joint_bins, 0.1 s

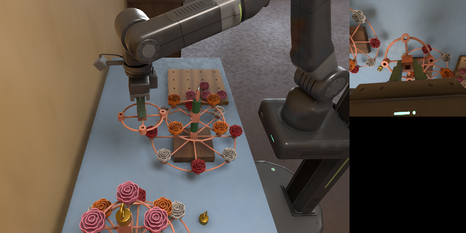R joints -20 41 63 0 76 15, 632 142 273, 0 1 -100, 9 -100 -1, 24. Torso joints 467. Base. Camera 571 662 727, -4 -73 -68, -100 4 2

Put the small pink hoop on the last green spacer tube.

130 117 141 128 126 129 48 128 128 128 128
